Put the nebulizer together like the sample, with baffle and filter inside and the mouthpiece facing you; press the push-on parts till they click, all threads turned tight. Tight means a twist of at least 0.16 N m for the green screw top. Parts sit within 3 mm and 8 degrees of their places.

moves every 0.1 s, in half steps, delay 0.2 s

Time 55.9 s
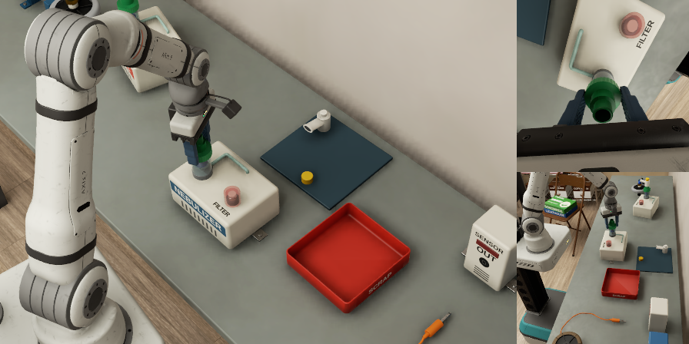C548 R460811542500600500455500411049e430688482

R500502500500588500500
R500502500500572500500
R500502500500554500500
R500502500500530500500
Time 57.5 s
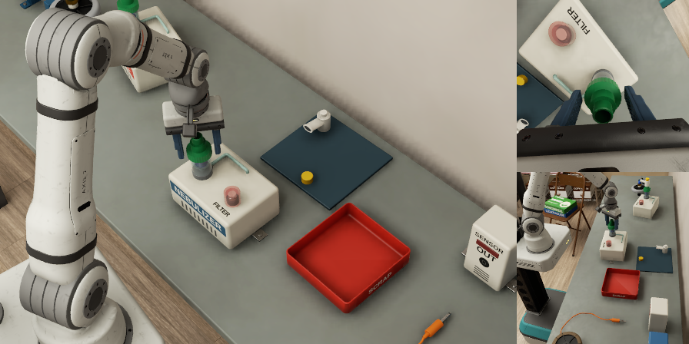C548 R460811542500600500401500489061e430688482

R509418505500476500500
R528422519500458500500
R554442539500444500500
R575472554500436500500
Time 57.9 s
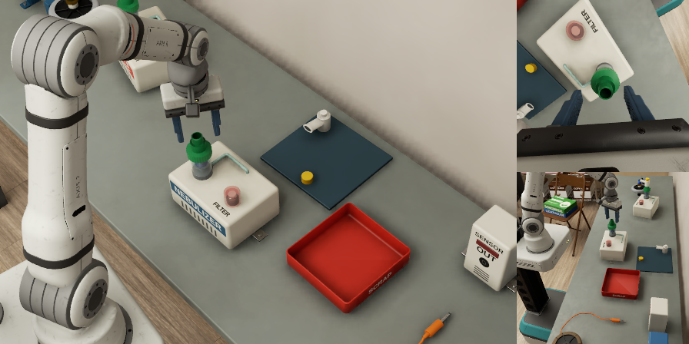C548 R461797543500600500403500477055e428685476

R583498561500434500500
R583514561498434499500
R584524559498434499500
R582532558500434500500
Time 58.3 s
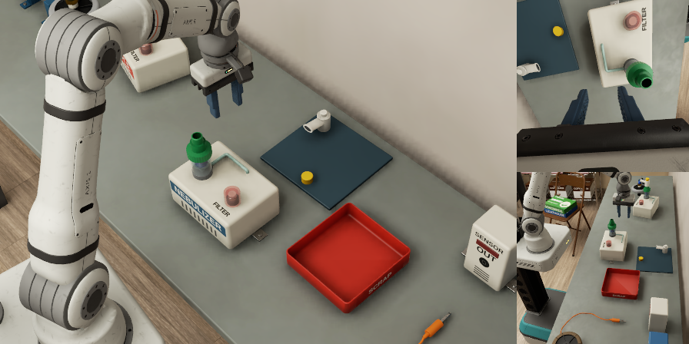C548 R477792554500600500423500436042e434689482

R580538557502434501500
R577542558501434498500
R577546555501434498500
R575550554501434498500
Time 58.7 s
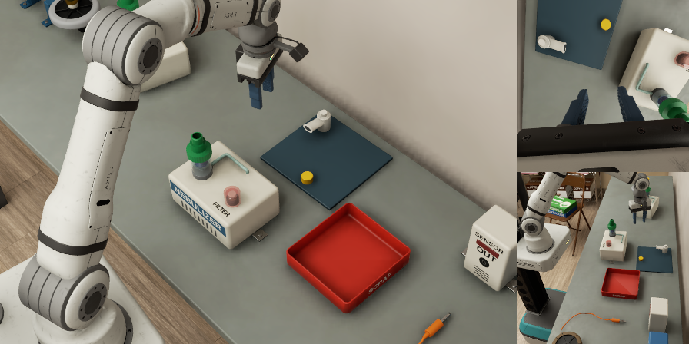C548 R494799567499600500463499407042e446700496

R573552553501434498500
R570558551500434500500
R566562549500434500500
R561566546501434498500
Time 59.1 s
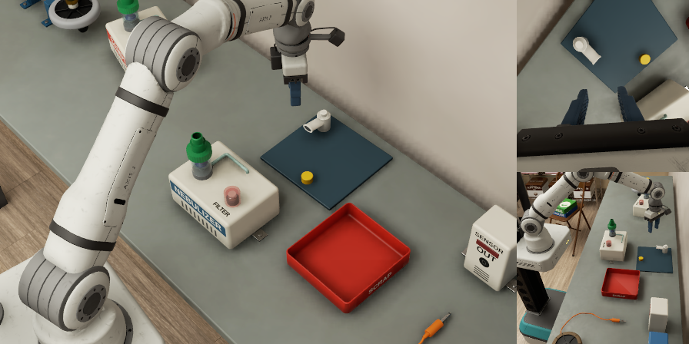C548 R510810578500600500510500401042e458715508

R552568538501434498500
R536562526501442498500
R520550514500458500500
R506530506502476501500
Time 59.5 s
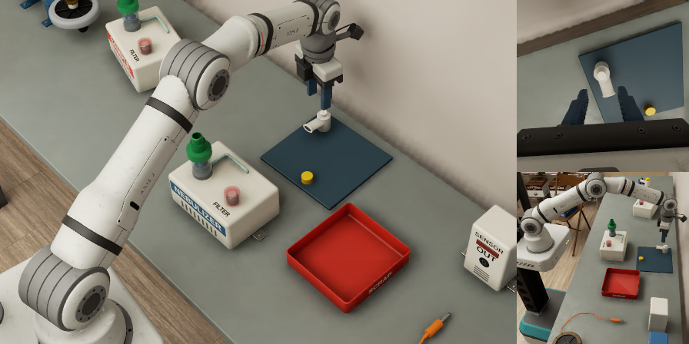C548 R522825587500600499555500417042e468735517

R502514501
R500502500501498498500
hold
hold
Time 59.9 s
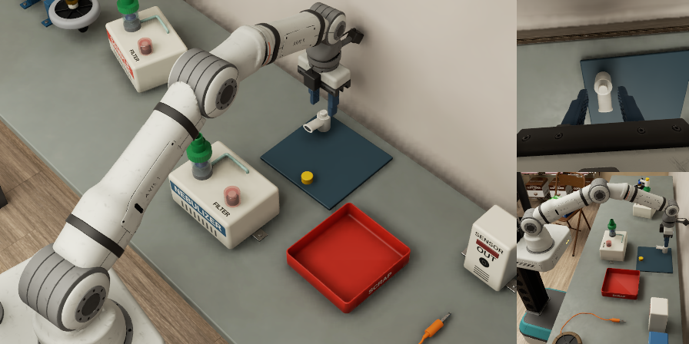C548 R524830589499600500568500426042e470742519

R500516500
R500532500500498500500
R500542500
R498540499
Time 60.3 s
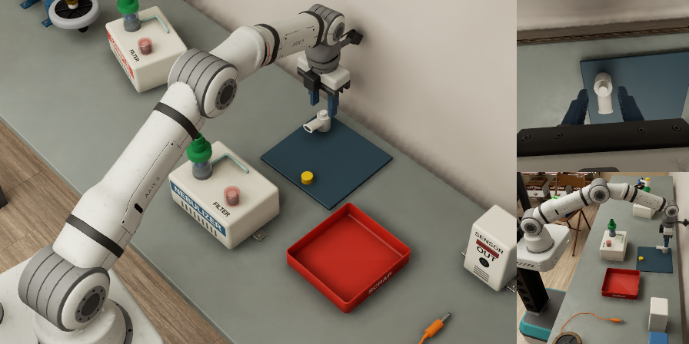C548 R524832589500600500568500427042e470742519

R498532499
R500522500
R500510500
hold
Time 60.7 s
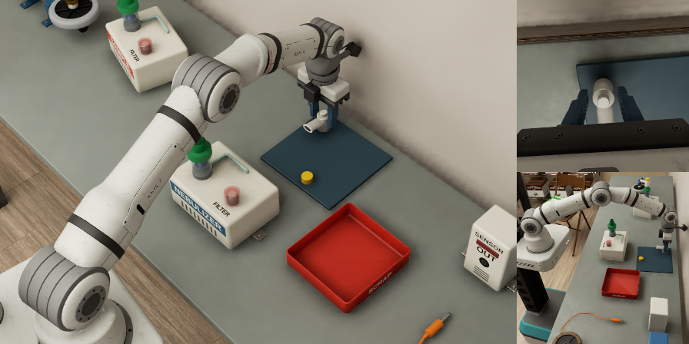C548 R524840589500600500568500427042e471746520

hold
R500498500500500500460
R500498500500500500460
R500500500500500500460
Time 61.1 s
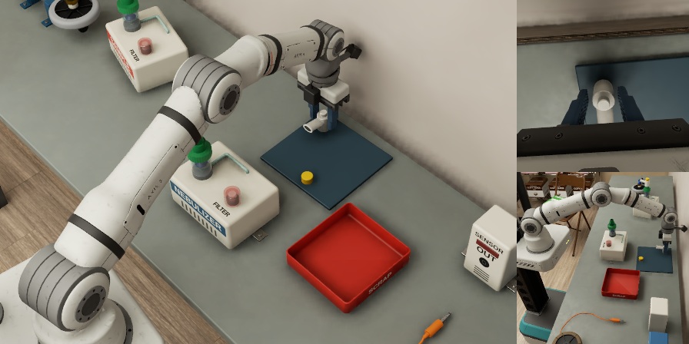C548 R524841589500600500568500427042e471747521

hold
R500500500
hold
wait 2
R500474500
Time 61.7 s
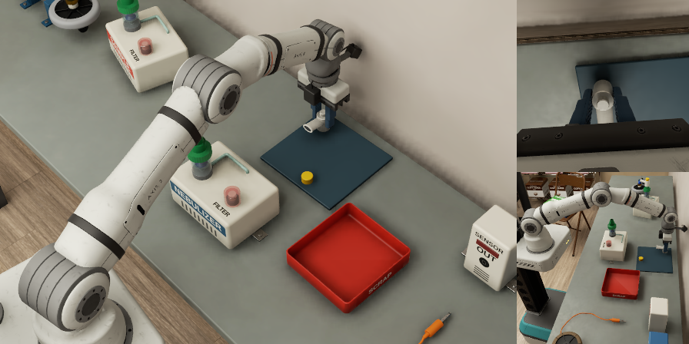C548 R524841589500600500568500427028e471747521

R497446498
R480422486
R461418472
R445418460500502500500
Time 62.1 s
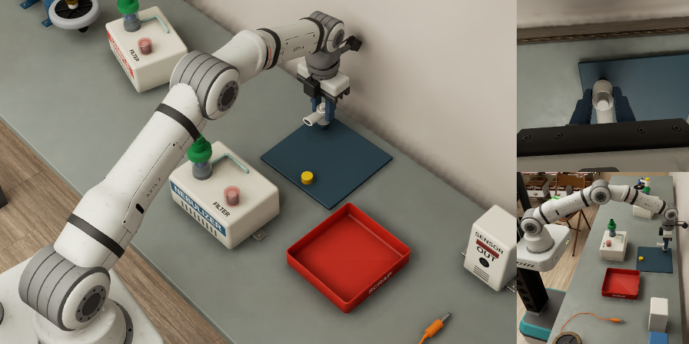C548 R524834588500600500568500427028e470744520

R434426451
R428432448
R425434446499502502500
R423436445
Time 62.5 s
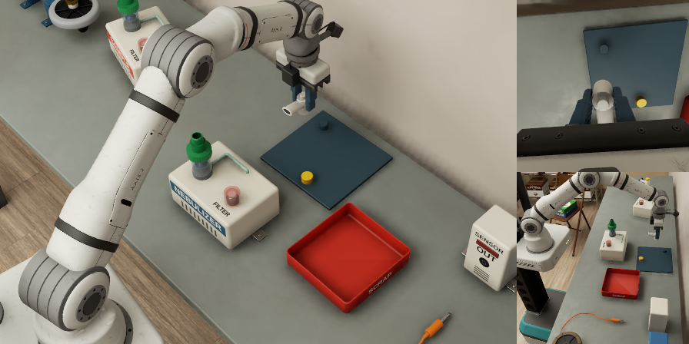C548 R511817579501600501568500426028e462723512

R423438445
R424442443
R423444442499502502500
R420446443
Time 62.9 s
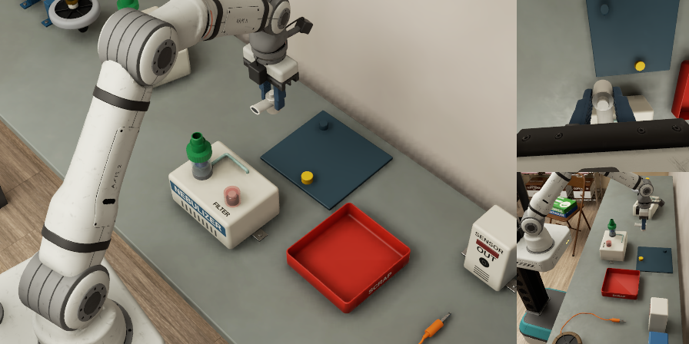C548 R495804568500600501567500426028e450705501

R418448442
R416454441
R416460441500502500500
R420472443
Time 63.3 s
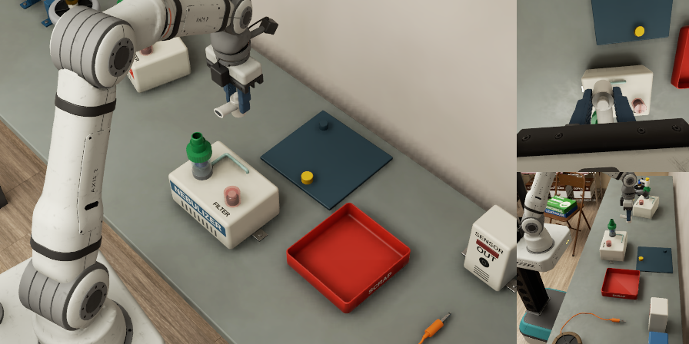C548 R478793555500600501567500425028e438692487

R427488447499502502500
R449512465
R475526483
R491522495
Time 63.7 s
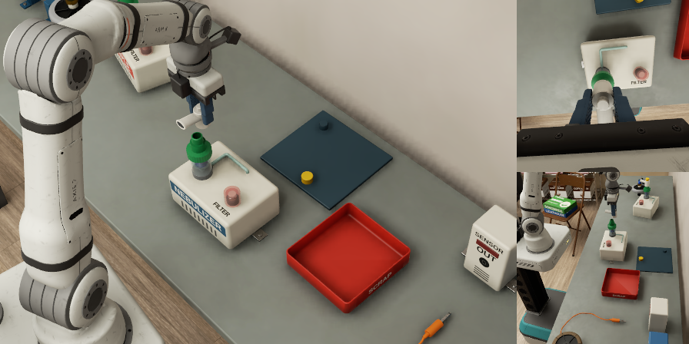C548 R462789543500600501565500424028e426684472

hold
hold
hold
hold
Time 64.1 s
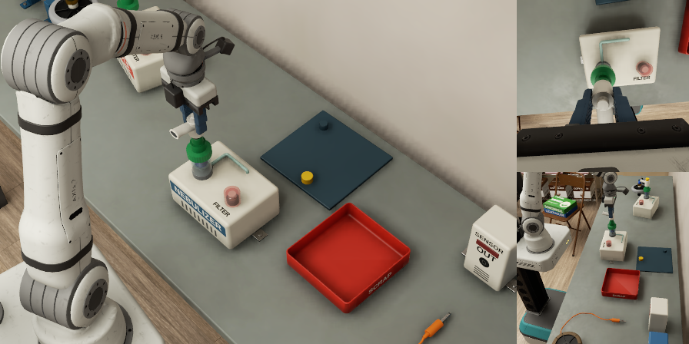C548 R460792542500600500565501424028e425684472

hold
R500506500
R500510500
R500512500
R500510500
R498512499
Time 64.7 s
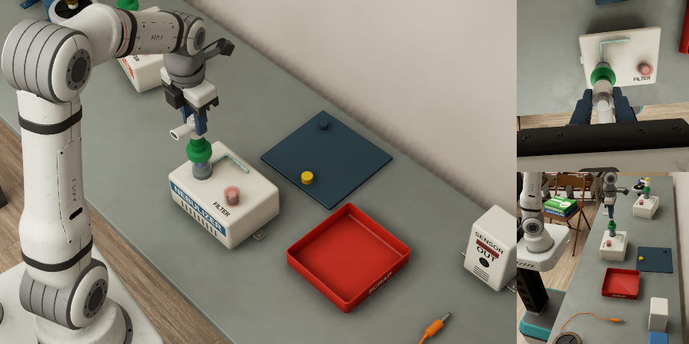C548 R460793542500600500565500424028e426684472

R498516499
R500514500
R500512500
hold
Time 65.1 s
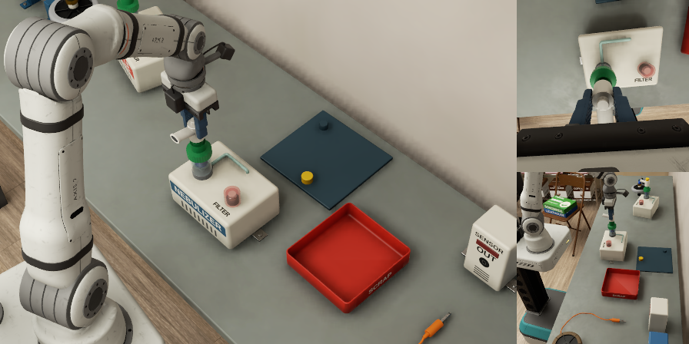C548 R460796542500600501565501424028e426684473

R499504502
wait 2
R499506502
R499510502
R499514502
R499520502
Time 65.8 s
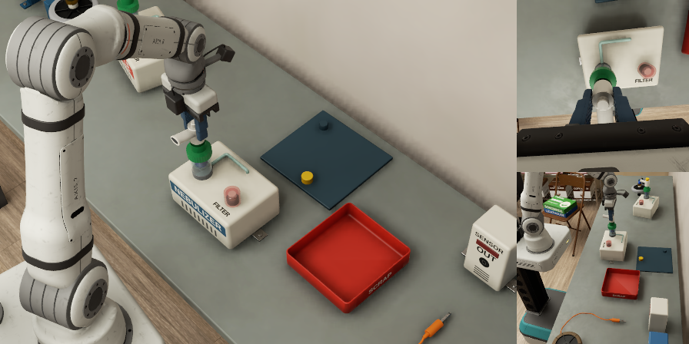C548 R460797542500600500565500424028e426685474

R499524502
R499526502
R499524502
R499526502
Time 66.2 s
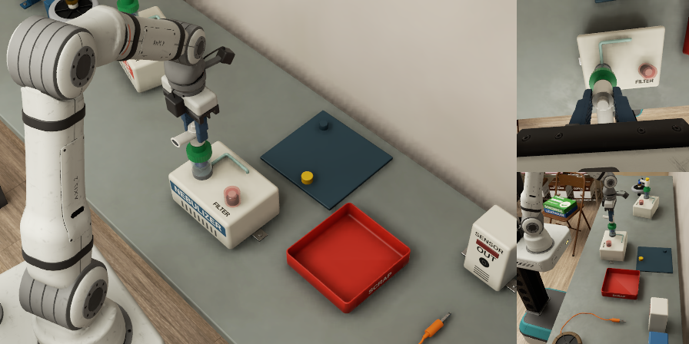C548 R460798542500600500565500424028e427685475

hold
hold
R499516502
R500508500
R500502500
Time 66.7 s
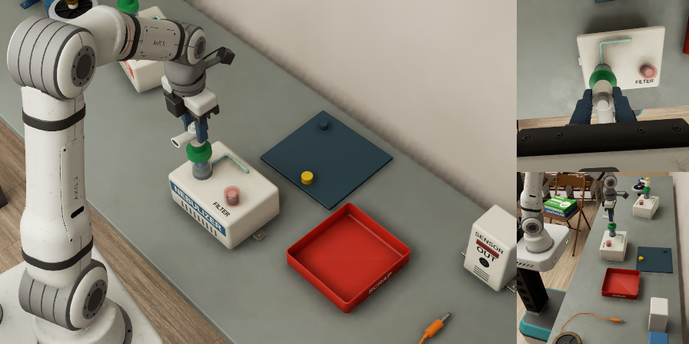C548 R460798542500600500565500424028e427685475

R498498499
hold
hold
R499496502
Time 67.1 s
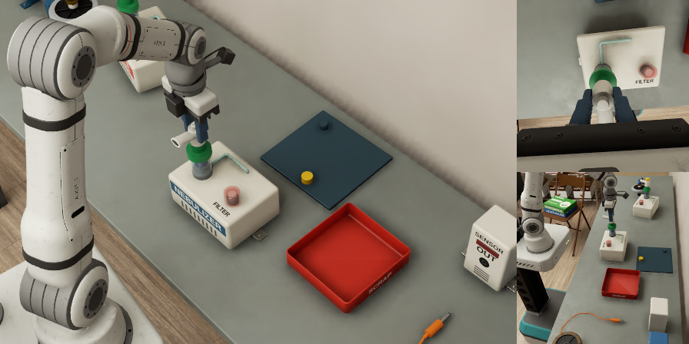C548 R460798542500600500565500424028e427685474

hold
hold
R500496500500500500513
hold
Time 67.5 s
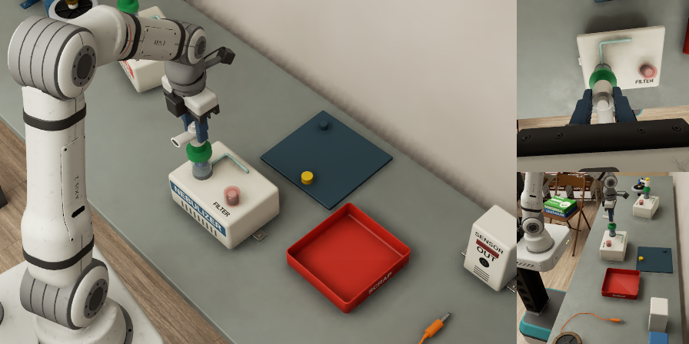C548 R460798542500600500565500424028e427685474

hold
hold
R500498500
R498478499
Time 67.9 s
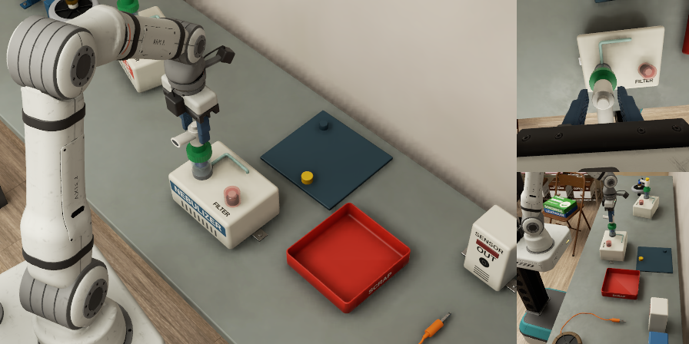C548 R460798542500600500565500424041e427685474

R500452500500500500496
R506426501
R518422501
R550456506
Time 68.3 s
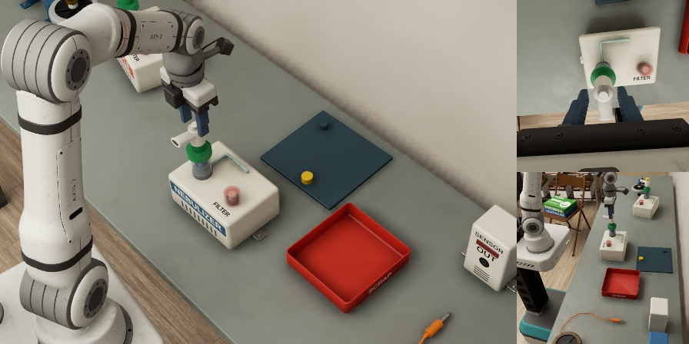C548 R460791542500600500565500424037e425684472

R577504511
R589544515500498500500
R582564514500498500500
R574572512
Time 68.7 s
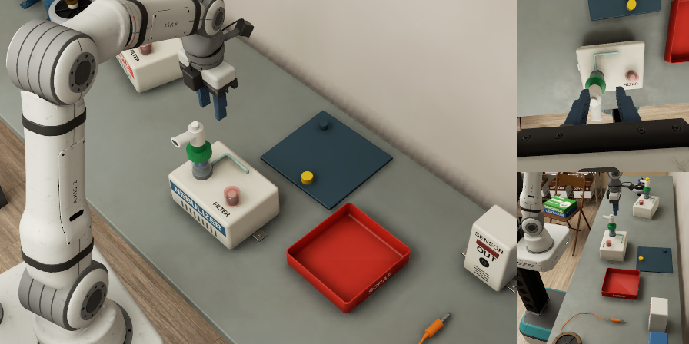C548 R472785544500600500566500424037e427684471

R573576511
R572578512
R568580510
R566580511
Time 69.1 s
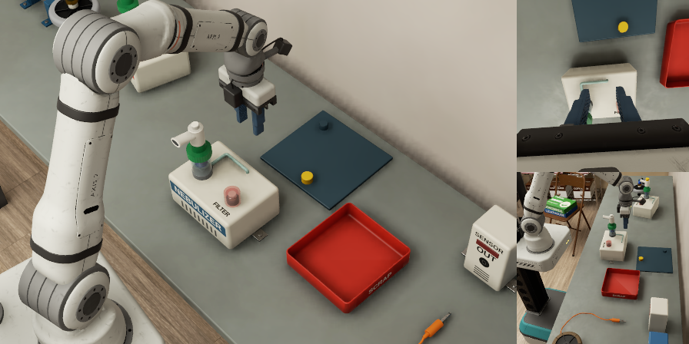C548 R488800547499600500566500425037e439691482

R564582510
R560584508501498498500
R558584509
R550580509
